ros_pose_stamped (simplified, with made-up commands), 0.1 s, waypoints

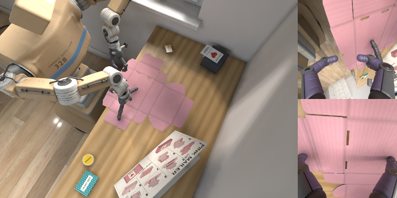R 476 -52 -3, 11 1 -99, 1 100 1, 126, tips 0 -101 126, 0 102 128. L 344 96 52, 34 -40 -85, 90 -14 42, 44, tips 0 31 130, 0 -30 130. Base. Camera 755 -367 1152, -15 32 -93, 89 45 1
right_pose: {position: {x: 0.4758, y: -0.0519, z: -0.0034}, orientation: {x: 0.003, y: 0.998, z: 0.003, w: 0.055}}
right_gripper: {position: 0.1261}
right_thumb: {thumb_x: 0.0000, thumb_y: -0.1014, thumb_z: 0.1262}
right_index: {index_x: 0.0000, index_y: 0.1023, index_z: 0.1285}
left_pose: {position: {x: 0.3437, y: 0.0960, z: 0.0517}, orientation: {x: 0.755, y: 0.596, z: 0.008, w: 0.272}}
left_gripper: {position: 0.0438}
left_thumb: {thumb_x: 0.0000, thumb_y: 0.0307, thumb_z: 0.1304}
left_index: {index_x: 0.0000, index_y: -0.0297, index_z: 0.1304}
base: {forward: 0.0000, left: 0.0000, turn_left: 0.000}

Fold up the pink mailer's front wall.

right_pose: {position: {x: 0.4728, y: -0.0525, z: -0.0075}, orientation: {x: -0.001, y: 0.998, z: -0.003, w: 0.056}}
right_gripper: {position: 0.1257}
right_thumb: {thumb_x: 0.0000, thumb_y: -0.1015, thumb_z: 0.1267}
right_index: {index_x: 0.0000, index_y: 0.0999, index_z: 0.1303}
left_pose: {position: {x: 0.3435, y: 0.0958, z: 0.0509}, orientation: {x: 0.754, y: 0.599, z: 0.009, w: 0.269}}
left_thumb: {thumb_x: 0.0000, thumb_y: 0.0306, thumb_z: 0.1305}
left_index: {index_x: 0.0000, index_y: -0.0298, index_z: 0.1305}
base: {forward: 0.0002, left: 0.0000, turn_left: 0.001}
